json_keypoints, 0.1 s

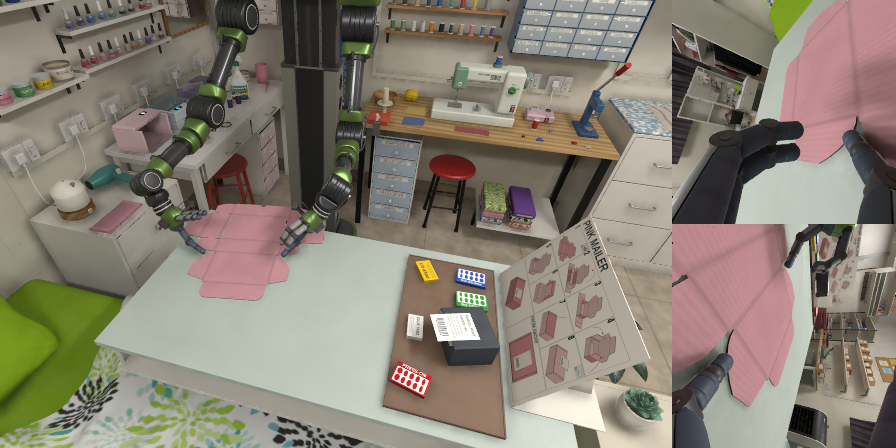R 739 -128 378, 27 90 -34, 9 33 94, 126, tips 0 -60 146, 12 104 128, -12 104 128. L 717 125 384, 77 -55 -31, -44 -11 -89, 43, tips 0 68 146, 12 8 133, -12 8 133. Base. Camera 1513 447 1156, -76 -15 -63, -21 98 2
{"right": {"points": [707.0, -236.1, 418.3, 732.2, -151.6, 308.9, 745.6, -104.0, 446.4], "thumb": [0.0, -60.0, 145.7], "index": [11.5, 103.8, 128.0], "middle": [-11.5, 103.8, 128.0]}, "left": {"points": [624.6, 191.6, 421.5, 703.2, 121.7, 355.8, 731.1, 128.7, 411.8], "thumb": [0.0, 68.0, 145.7], "index": [11.5, 7.9, 133.1], "middle": [-11.5, 8.1, 133.2]}, "base": [0.0, 0.0, 0.000]}

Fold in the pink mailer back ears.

{"right": {"points": [697.8, -234.7, 416.1, 724.8, -150.7, 306.7, 739.3, -103.4, 444.2], "thumb": [0.0, -70.6, 142.7], "index": [11.5, 103.9, 128.3], "middle": [-11.5, 103.9, 128.3]}, "left": {"points": [624.8, 194.0, 421.6, 703.6, 124.1, 356.2, 731.1, 131.1, 411.5], "thumb": [0.0, 68.0, 146.2], "index": [11.5, 8.2, 132.9], "middle": [-11.5, 8.4, 133.0]}, "base": [0.1, -0.1, 0.000]}
